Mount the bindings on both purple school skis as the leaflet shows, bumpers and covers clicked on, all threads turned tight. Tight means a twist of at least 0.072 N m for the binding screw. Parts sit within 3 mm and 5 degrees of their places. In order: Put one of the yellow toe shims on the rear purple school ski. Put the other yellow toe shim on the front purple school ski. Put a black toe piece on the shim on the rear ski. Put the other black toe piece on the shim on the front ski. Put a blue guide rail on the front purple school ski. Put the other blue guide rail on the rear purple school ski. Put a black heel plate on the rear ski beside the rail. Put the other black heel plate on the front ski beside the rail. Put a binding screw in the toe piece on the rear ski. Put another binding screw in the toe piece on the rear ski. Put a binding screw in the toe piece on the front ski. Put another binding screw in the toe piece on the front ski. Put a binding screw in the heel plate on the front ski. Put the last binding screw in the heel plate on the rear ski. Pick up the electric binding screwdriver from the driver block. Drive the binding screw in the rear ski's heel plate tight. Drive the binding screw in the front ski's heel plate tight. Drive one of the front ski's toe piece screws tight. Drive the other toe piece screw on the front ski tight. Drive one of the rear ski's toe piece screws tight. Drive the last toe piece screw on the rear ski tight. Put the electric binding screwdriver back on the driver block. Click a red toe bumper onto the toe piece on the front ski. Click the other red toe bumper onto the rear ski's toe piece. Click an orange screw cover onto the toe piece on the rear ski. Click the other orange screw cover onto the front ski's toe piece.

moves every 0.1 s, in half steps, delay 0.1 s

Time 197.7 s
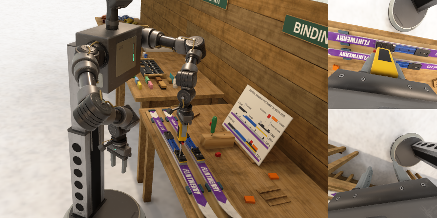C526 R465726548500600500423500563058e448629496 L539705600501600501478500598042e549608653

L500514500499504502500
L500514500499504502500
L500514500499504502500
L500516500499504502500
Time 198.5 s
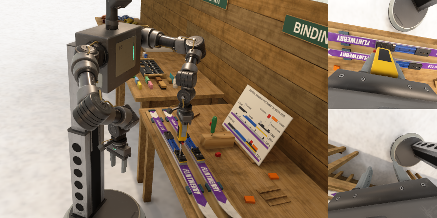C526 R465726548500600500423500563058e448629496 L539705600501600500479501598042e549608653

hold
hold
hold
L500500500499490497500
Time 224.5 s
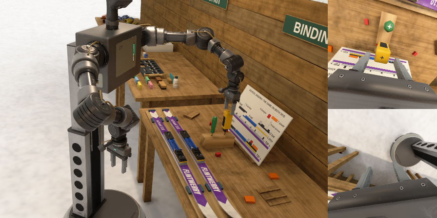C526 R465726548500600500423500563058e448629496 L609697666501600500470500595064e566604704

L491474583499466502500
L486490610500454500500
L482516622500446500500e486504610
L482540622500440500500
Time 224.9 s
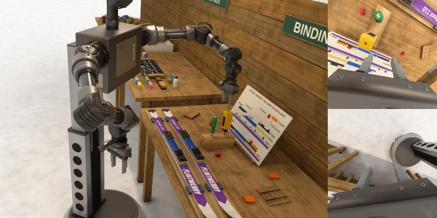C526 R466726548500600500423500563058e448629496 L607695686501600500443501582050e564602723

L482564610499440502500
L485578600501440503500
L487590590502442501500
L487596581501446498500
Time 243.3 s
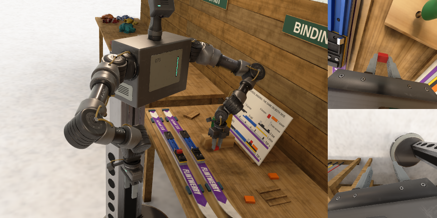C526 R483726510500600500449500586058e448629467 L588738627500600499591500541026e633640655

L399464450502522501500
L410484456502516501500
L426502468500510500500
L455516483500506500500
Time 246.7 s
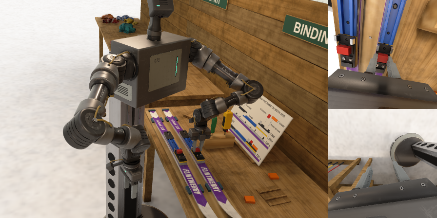C526 R482726510500600500449500586058e448629467 L563738615500600500596500527026e622650622

L501500498
hold
hold
hold
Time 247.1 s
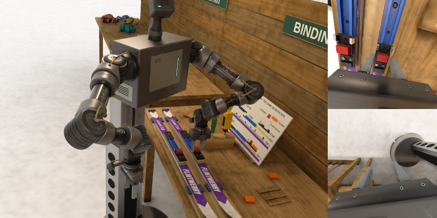C526 R483726510500600500449500586058e448629467 L564739615500600500596500527043e622650621

hold
hold
hold
L503486499
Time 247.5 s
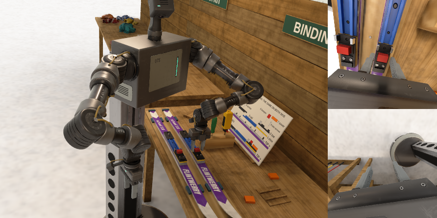C526 R483726510500600500450500586058e448629467 L564738615500600500596500527043e622650621

L505470496500498500509
L524466484500494500500
L546470469500486500500
L579478453502476501500
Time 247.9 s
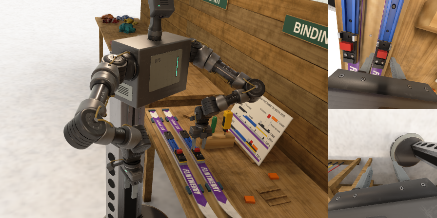C526 R482726510500600500449500586058e448629467 L567733613500600500595500530052e625643622

L602484444502468501500
L621490441503462499500e536444561
L624494443503456499500e525452547
L626498447503450499500e519464539
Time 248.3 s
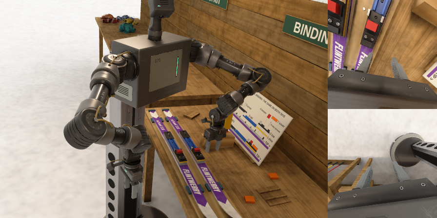C526 R483726510500600500449500586058e448629467 L585730603500600501588499548052e631634631

L625504453501448498500e512478530
L631510459502444497500
L632512464502442497500
L635518473502440497500
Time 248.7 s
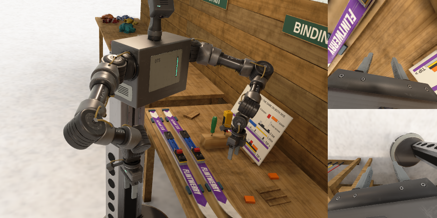C526 R483726510500600500449500586058e448629467 L614731592500600503560497580052e634629637

L634522477502438497500
L632528485505440496500
L632532489505442496500
L628536496503448495500
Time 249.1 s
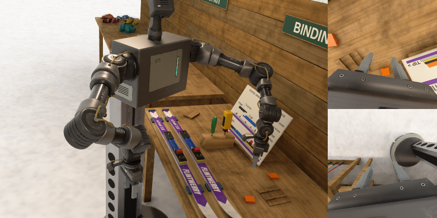C526 R483726510500600500449500586058e448629467 L638735589499600505527495596052e633631635

L615540503503456495500e465538433
L583538505502470497500e461538433
L551530504500482496500e467540446
L524518503500492496500e478526471
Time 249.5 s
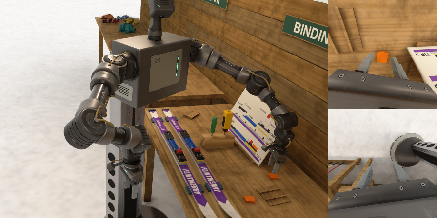C526 R483726510500600500449500586058e448629467 L662743589498600507494493600052e625641620

Le493510489
hold
L500502500500500500500
hold
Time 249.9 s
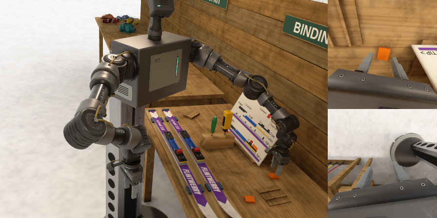C526 R483726510500600500449500586058e448629467 L664744589500600507492493599052e624642618

hold
hold
L499518506506498501500
L496538514513496501500e437560437
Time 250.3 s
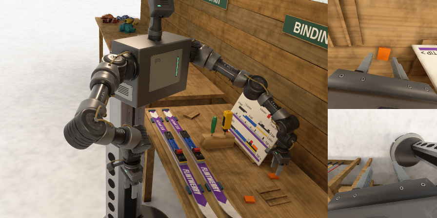C526 R483726510500600500449500586058e448629467 L664745589499600507491493599052e622644616

L496542507512498500500e431570441
L499538502
L499530502
hold
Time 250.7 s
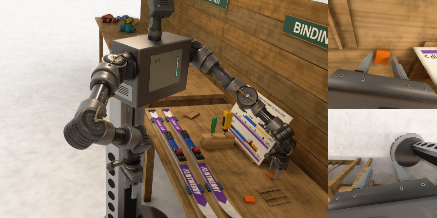C526 R483726509500600500449500586058e448629467 L663753591499599514490486599052e612655609

L501506503500500500500
hold
hold
hold
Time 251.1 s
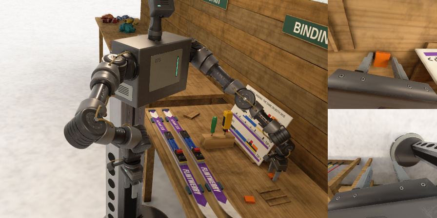C526 R483726510500600500449500586058e448629467 L663755591498599514490486599052e612656609

L502500501500500500460
L502500501500500500460
L502500501500500500460
hold
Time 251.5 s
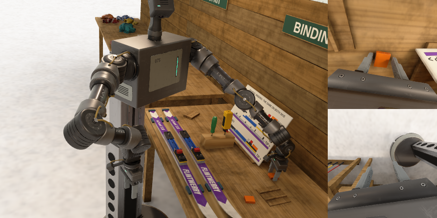C526 R483726510500600500449500586058e448629467 L663755591499599514490486599052e612656609

L500500500500500500460
L500500500500500500490
L499500502500500500490
L499498502500500500490
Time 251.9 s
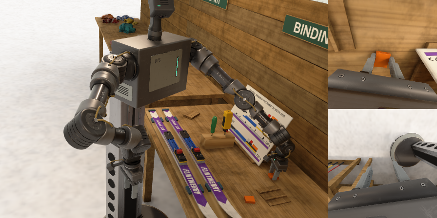C526 R483726510500600500449500586058e448629467 L663755591499599514490486599038e612656609

hold
hold
L500500500
hold
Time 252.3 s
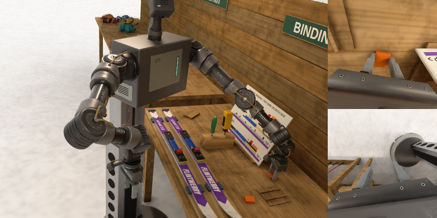C526 R483726510500600500449500586058e448629467 L663754591499599514490486599038e612656609

hold
L499484497500502500500
L497470498500504500500e526460506
L480464495500512500500e553436531
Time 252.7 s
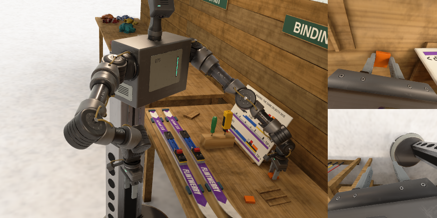C526 R483726510500600500449500586058e448629467 L663752591499599514491486599038e614652609

L460466488500522500500e564436554
L454462480497530501500e558446560
L442464484497536501500
L424468490498544499500
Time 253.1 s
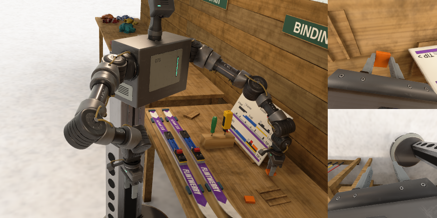C526 R483726510500600500449500586058e448629467 L654745588502599513510487599038e626640620

L410470496498552499500
L392470502500562500500
L377470509501570498500
L366474519503572499500
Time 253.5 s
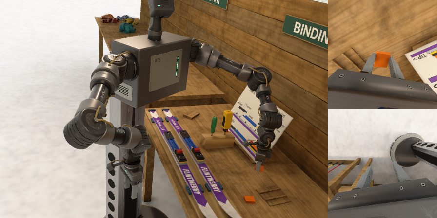C526 R483726510500600500450500586058e448629467 L634738588509599510549487586038e631633629

L365476525503568499500
L366482530505560499500e495490474
L368484531505554499500
L368486536506548497500
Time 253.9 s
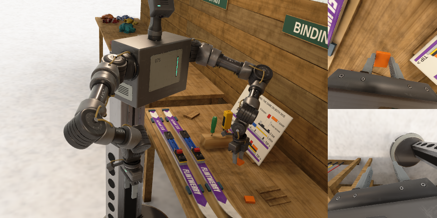C526 R483726510500600500449500586058e448629467 L607734593515599506581484556038e630631625

L366488539506542497500e460512414
L369490541505534499500e441502387
L372494543505528499500e421498365
L387500542505520499500e404512371
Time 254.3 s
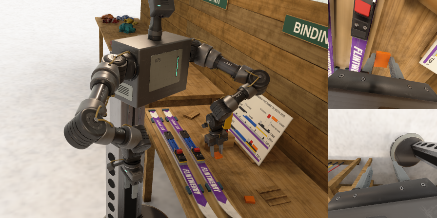C526 R483726510500600500449500586058e448629467 L581732601519598505592481533038e619633605

L402506537504514498500e404530395
L434516526503508499500e431538441
L466524515
L489520510
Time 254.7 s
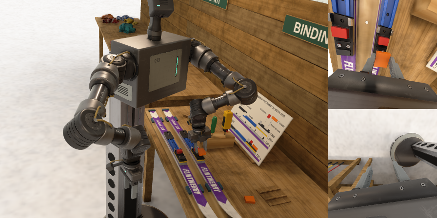C526 R482726510500600500449500586058e448629467 L566734607520598505594479526038e604639590

L498510503
hold
hold
hold
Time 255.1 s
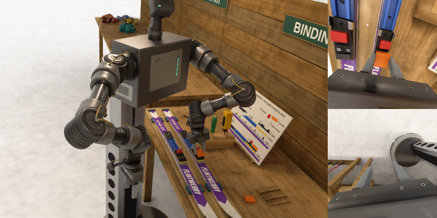C526 R483726510500600500449500586058e448629467 L565736607520598505594480526038e604641590

hold
hold
L500502500
L498506499
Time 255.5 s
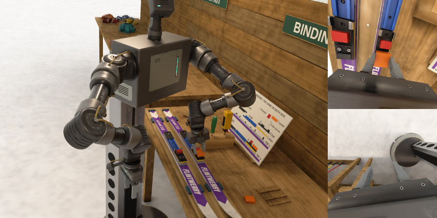C526 R483726510500600500449500586058e448629467 L565736607520598505594480527038e604641590

L498508499
L500508500
L502504501499498502500
L503502502498498503500
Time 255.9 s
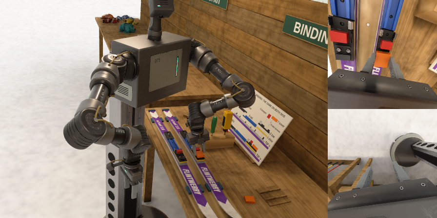C526 R483726510500600500449500586058e448629467 L565737607519598505594480527038e604642591

L503502502497498512500
L502502504496500519500
L502504504495500516500
L501506505
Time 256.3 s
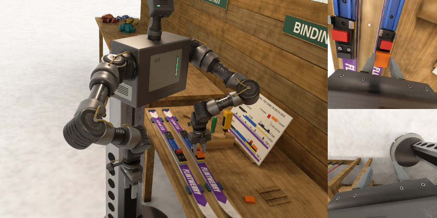C526 R483726510500600500449500586058e448629467 L566737607510599503595489528038e613641601

L500506504
L499504502
L498506499
L498506499500502500500
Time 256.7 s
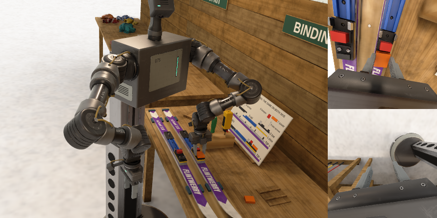C526 R482726510500600500449500586058e448629467 L566739607510599503596490528038e614642602

hold
hold
hold
L498506499
L498510499
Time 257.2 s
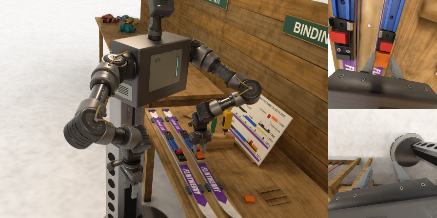C526 R483726510500600500449500586058e448629467 L566739607510599502596490527038e614642602

L498514499
L498516499
L498518499
L498520499
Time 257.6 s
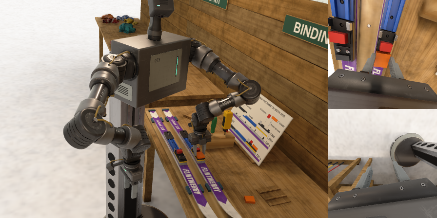C526 R482726510500600500449500586058e448629467 L566739607510599502596489527038e614643602

hold
hold
L498510499
L498502499500500500517
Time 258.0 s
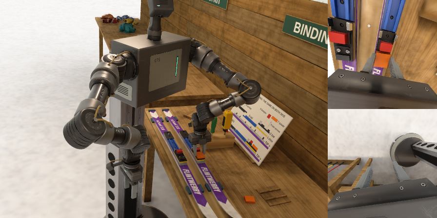C526 R482726510500600500449500586058e448629467 L566739607510599502596490527038e614643602

L498500499
hold
hold
hold
